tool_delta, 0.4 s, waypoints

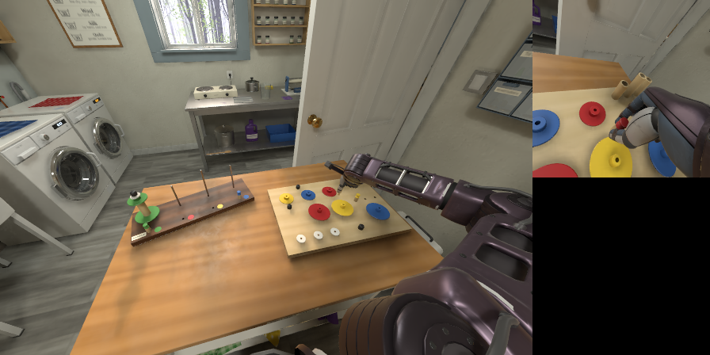R 277 454 487, -14 98 12, 63 -1 78, 2, tips 13 29 104, 13 50 106, 6 38 52, -8 35 47, -18 35 43. Base. Head -32 39. Camera 551, 0 63 77, 100 0 0

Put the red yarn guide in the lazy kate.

R570423515503499487498t502512496i502487495m500500500r499501499l500500500 B500500500 E500500
